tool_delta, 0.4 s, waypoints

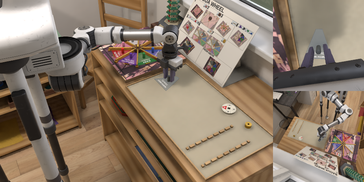R 110 907 1151, -1 100 0, 70 1 -72, 28. Base. Camera 939, -3 65 76, 100 4 0

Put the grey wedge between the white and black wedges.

R500500500500500500472 B500500500
